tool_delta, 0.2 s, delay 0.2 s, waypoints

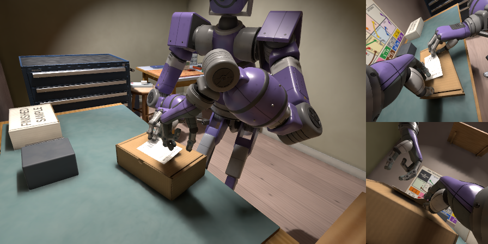R -73 319 582, -49 59 -65, -39 -81 -44, 0, tips 15 43 123, 24 54 125, 6 54 124, -10 43 56. L 7 282 482, 10 99 -4, 92 -11 -37, 31, tips 15 -24 125, 24 -70 126, 7 -70 125, -10 -40 66. Base. Camera 419, 2 41 91, 100 -5 0

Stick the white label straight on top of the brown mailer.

R500500500t501508497i499495498m499495498r500500500 L506483506500500500499i500501500m500500500r500501500 B500500500
